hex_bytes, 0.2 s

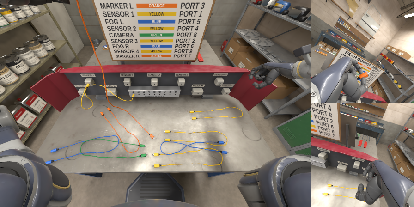R 436 335 380, -37 93 6, 16 0 99, 14, tips 17 26 106, 17 68 107, 6 43 74, -10 41 65, -21 40 59. L -160 20 354, 94 21 27, 24 14 -96, 3, tips 19 -34 106, 19 -58 108, 6 -45 62, -10 -43 55, -22 -42 50. Base. Head 0 52. Camera 1435, 0 79 61, 100 0 0

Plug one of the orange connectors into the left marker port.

800800800800800800D838008008008008008008008008008008008008008008007F88067FB800800800FFF800800800800800800800800800800800800800800800800800800800800
